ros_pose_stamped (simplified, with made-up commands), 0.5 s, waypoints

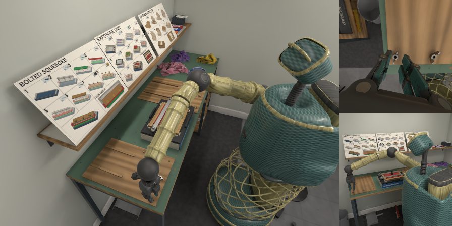R 704 378 68, 0 0 -100, -55 -83 0, 28. Camera 602 747 937, 4 -74 -68, -100 -8 2
pose: {position: {x: 0.7035, y: 0.3777, z: 0.0678}, orientation: {x: 0.957, y: -0.290, z: 0.003, w: 0.001}}
gripper: {position: 0.0280}

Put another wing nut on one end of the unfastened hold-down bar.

pose: {position: {x: 0.7046, y: 0.3770, z: 0.0297}, orientation: {x: 0.957, y: -0.290, z: 0.003, w: 0.001}}
